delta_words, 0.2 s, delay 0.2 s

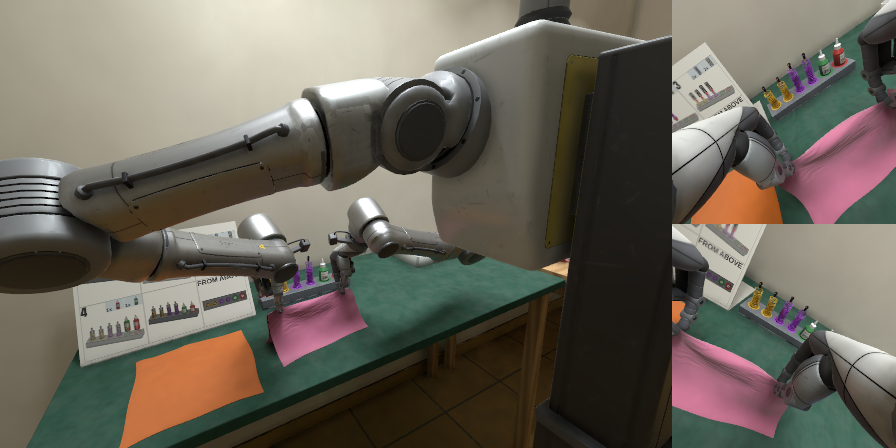R -6 376 746, -4 99 -11, -41 9 91, 0, tips 18 45 132, 18 57 134, 7 48 67, -11 47 60. L -165 378 673, 12 99 -4, 41 -8 -91, 0, tips 17 -41 133, 19 -56 134, 7 -48 68, -11 -46 60. Base. Camera 482, -1 25 97, 100 6 0

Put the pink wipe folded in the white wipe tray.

R left 4 up 33 away 24 tipnear 3 ccw 1 tipright 1t502522490i504478489m500500500r500499500 L left 3 up 34 away 19 tipnear 3 ccw 1 tipright 1t503474489i504522489m500500500r500501500 B500500500
